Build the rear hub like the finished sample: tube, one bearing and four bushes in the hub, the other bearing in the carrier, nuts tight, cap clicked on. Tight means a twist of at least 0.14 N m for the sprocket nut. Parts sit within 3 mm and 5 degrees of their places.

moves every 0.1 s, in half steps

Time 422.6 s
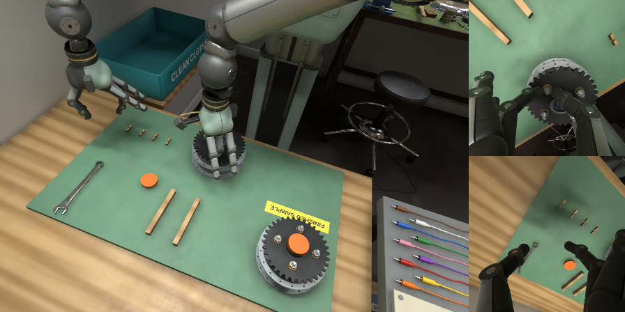C550 R425620384500600500594500533058t500461645i523603629m500537646r477601631e411523450 L498630367500600500452500588011t500516644i523412640m500488646r477412641e558515354

L504498503500380500500t500502500m500498500
L504498503498382501500t500501500m500498500
L504500503498380501500t500502500i500493495m500497500r500493495
L502500504500380500500i500490492m500497501r500489492
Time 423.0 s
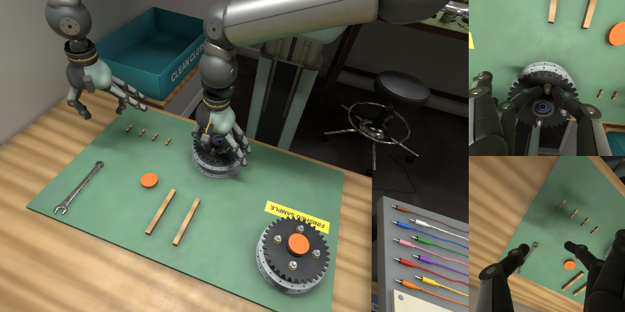C550 R425620384500600500594500533058t500461645i523603629m500537646r477601631e411523450 L498630367500600500401500517015t500518644i523409638m500485646r477409638e561523349

L502500504500382500500i500487490m500498501r500487490
L503502501500390500500t500497499i500492494m500504499r500492494
L503504501500398500500t500500501i500495496m500501500r500495496e501520497
L504504503498432501500t500497501m500503501
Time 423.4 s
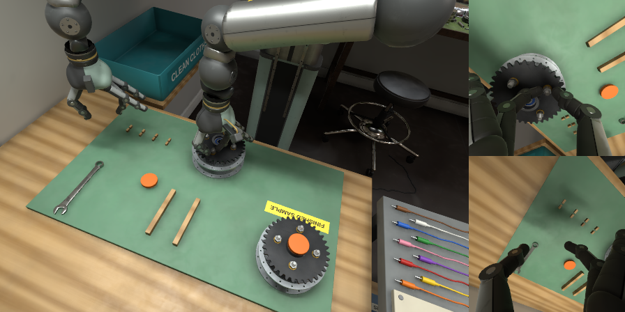C550 R425620384500600500594500533058t500461645i523603629m500537646r477601631e411523450 L498631367500600500417500444014t500517645i523398630m500486646r477398630e563530347

L502500504t500498500m500503500r500500499
L500500504500536500500t500495498i500502501m500508497r500505504
L499502503502590499500t500492496i500505504m500512494r500506505
L501500502500614500500t500493497i500506505m500511495r500506505e486464513
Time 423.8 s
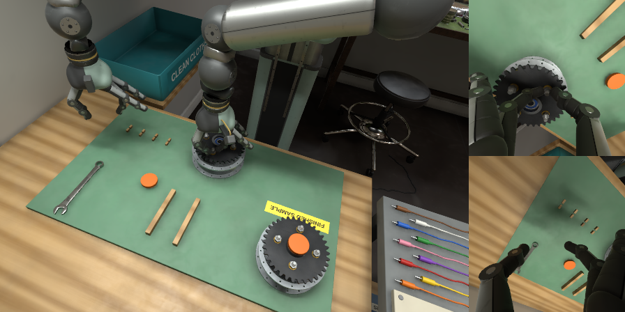C550 R425620384500600500594500533058t500461645i523603629m500537646r477601631e411523450 L498631367500600500403500478009t500514644i523405636m500488645r477403633e562528348

L503498501500620500500t500492497i500505504m500513495r500506505
L503498501500618500500t500493498i500504503r500507505
L503498501500620500500r500507504
L502498499500616500500i500503502r500507504
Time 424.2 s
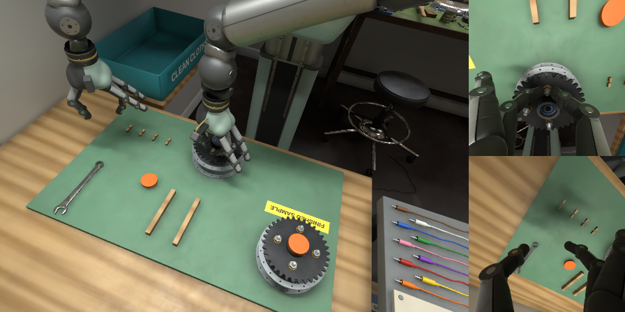C550 R425620384500600500594500533058t500461645i523603629m500537646r477601631e411523450 L498631367500600499421500561008t500515644i523409639m500489645r477411639e559520351

L502498499500618500500r500507504
L503498501502616499500m500512495r500507504e489478514
L502498499500604500500t500494498m500509497r500504502e495490507
L502496499500568500500t500498499m500503499r500499499
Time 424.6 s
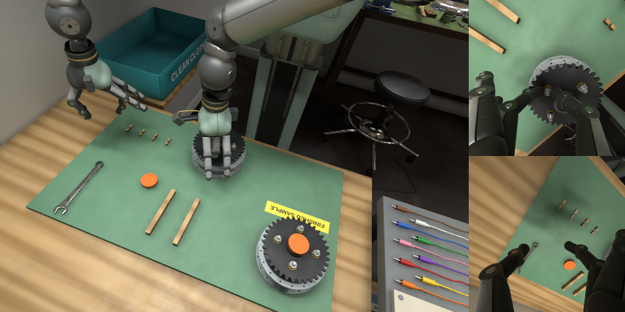C550 R425620384500600500594500533058t500461645i523603629m500537646r477601631e411523450 L498631367500600500488500599009t500515644i523411640m500489646r477417643e557514354

L503494501500524500500t500500499m500499500r500495497
L504494500500462500500t500501500
L505494502501408502500t500501500m500499500
L505496502501384502500t500502500m500499500
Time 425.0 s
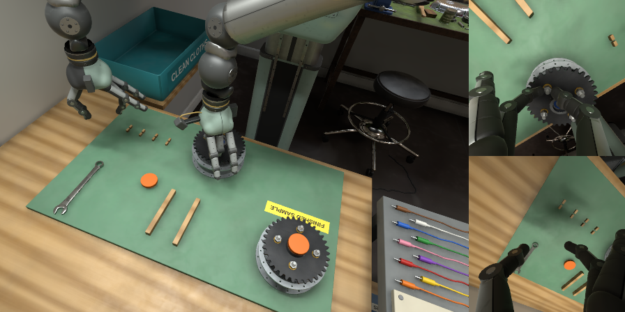C550 R425620384500600500594500533058t500461645i523603629m500537646r477601631e411523450 L498630367500600500451500587011t500516644i523411640m500488646r477413640e559516353

L503498501500392500500t500503500i500497498m500496500r500497498
L501500502499432498500i500492494r500492495
L502500504500474500500t500502501m500496501r500491494
L502498504i500493495r500491494
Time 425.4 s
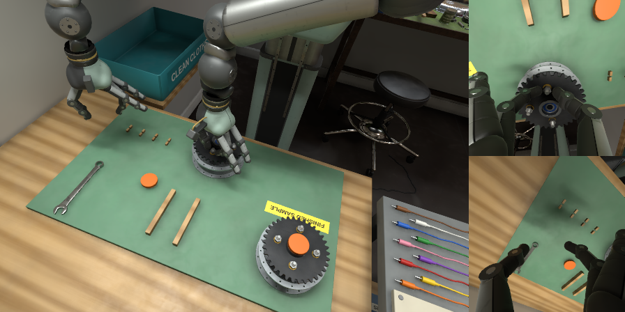C550 R425620384500600500594500533058t500461645i523603629m500537646r477601631e411523450 L498630367500600500420500559017t500519645i523405635m500484646r477405635e561521350

Li500493494r500493495
L503498501498494501500i500494495m500499500r500494495
L504500503498452501500
L503500505500408500500
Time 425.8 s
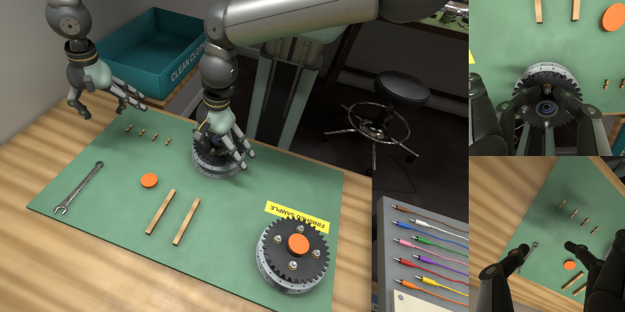C550 R425620384500600500594500533058t500461645i523603629m500537646r477601631e411523450 L498630367500600500407500538019t500519645i523399630m500483646r477398630e561523349

L502500504500388500500e505534491
L504500503500384500500t500498500m500501500
L503502501500388500500t500497499m500504499e499524498
L501504502500400500500t500494498i500502502m500509497r500504503e495508503
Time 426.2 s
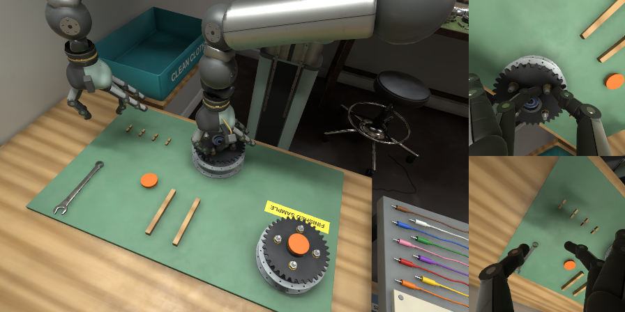C550 R425620384500600500594500533058t500461645i523603629m500537646r477601631e411523450 L498630368500600500410500457015t500517645i523398630m500485646r477398629e562529348

L501502502500434500500t500497500i500500499m500502500r500499500
Lt500499500
L502502504500536500500t500497499i500500499m500504499r500501501
L502502504500592500500t500493497i500502502m500509496r500506505
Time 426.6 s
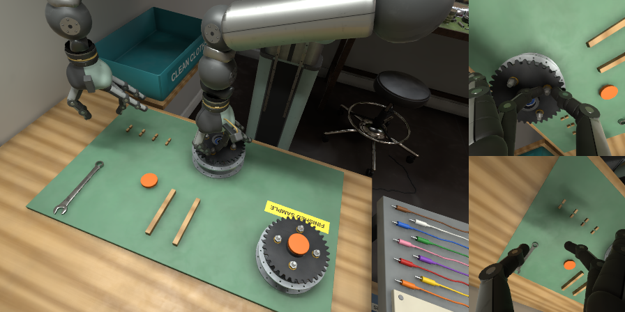C550 R425620384500600500594500533058t500461645i523603629m500537646r477601631e411523450 L498631367500600500410500456010t500515644i523402633m500487645r477399630e562529348

L503500501500616500500t500492497i500504504m500511496e488464512
L503500501500620500500i500505504m500512495r500506505
L503498501500618500500i500506504m500511496r500506505
L502498499500618500500i500506504r500507505
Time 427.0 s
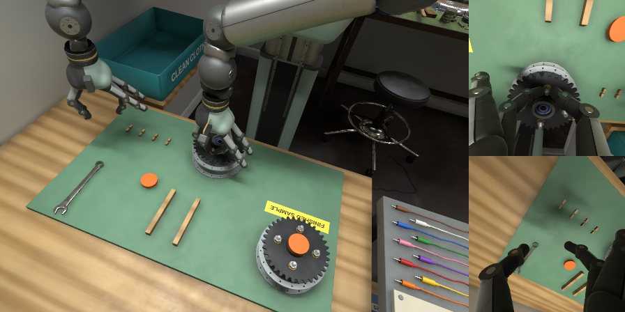C550 R425620384500600500594500533058t500461645i523603629m500537646r477601631e411523450 L498631368500600500410500543008t500514644i523408638m500488645r477406636e559521351

L502500499500616500500m500511496r500507505
L502498499500618500500i500505503r500507504
L502498499500614500500i500505503r500506504e494484510
L502498499500602500500t500494498i500503502m500508497r500503502
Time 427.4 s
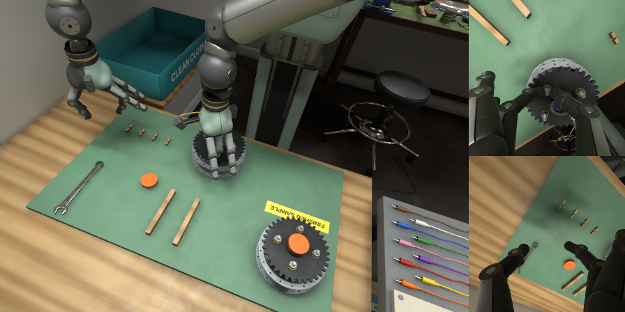C550 R425620384500600500594500533058t500461645i523603629m500537646r477601631e411523450 L498631367500600499473501596008t500514644i523414642m500489645r477414641e557515354

L502498499502568499500t500498499i500499499m500502499r500498499
L502496499500524500500t500501500i500497498m500499500r500496498
L503494501501462502500i500497498
L505494502501408502500t500501500m500498500
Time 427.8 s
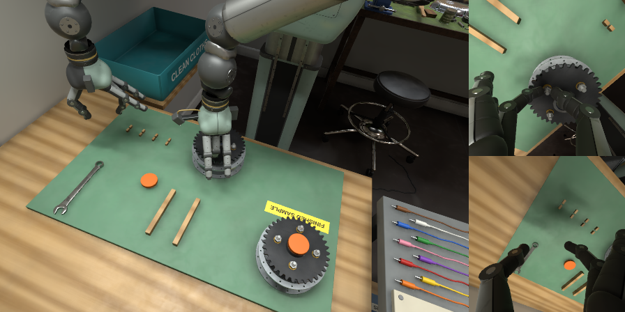C550 R425620384500600500594500533058t500461645i523603629m500537646r477601631e411523450 L498630367500600500471500596010t500515644i523412640m500488645r477410639e557514354

L505496502500386500500t500501500m500498500
L504498503500384500500t500503500i500494496m500497501r500495496
L502500504498382501500i500492494m500497501
L502500504498380501500i500491493m500497501r500493495
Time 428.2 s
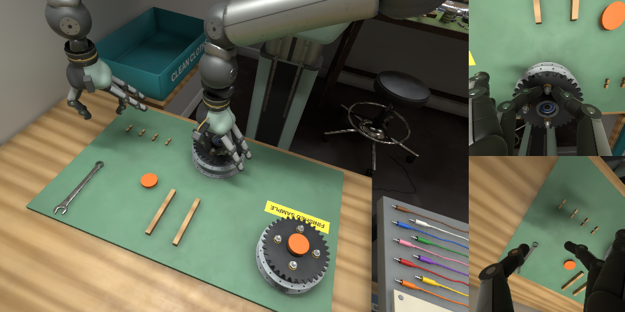C550 R425620384500600500594500533058t500461645i523603629m500537646r477601631e411523450 L498630367500600500408500539015t500518644i523406636m500485646r477406637e561522350

L502500504500384500500t500502501i500492494r500492494
L502500504500382500500t500500501i500493494m500500501r500492493
L504502503500390500500t500499500i500496497m500502500r500495496e504530494
L504504503500400500500t500495498i500501501m500508497r500500499e496504502
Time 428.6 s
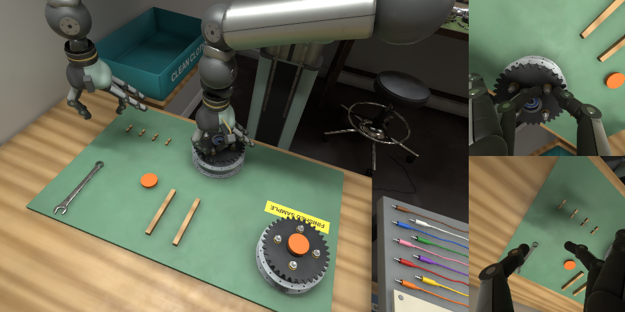C550 R425620384500600500594500533058t500461645i523603629m500537646r477601631e411523450 L498630368500600500410500457015t500518645i523400631m500485646r477399631e562529348

L501504502500430500500t500498500i500498498m500502500r500498498
L501500502500476500500
L502500504500538500500t500497499i500500499m500504499r500501501
L502500504500590500500t500493497i500503503m500510496r500506505
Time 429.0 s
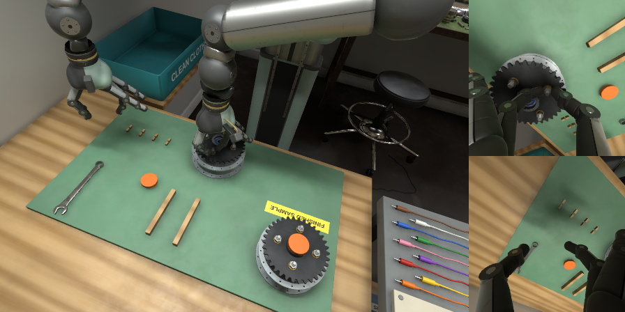C550 R425620384500600500594500533058t500461645i523603629m500537646r477601631e411523450 L498631368500600500410500457010t500516644i523401633m500488645r477399631e562528348

L501500502500614500500t500493497i500506504m500512495e488466512
L502500499500618500500t500492497i500506505r500506505
L502498499501620502500t500493498i500507505r500506505
L502498499501620502500i500507504r500507505
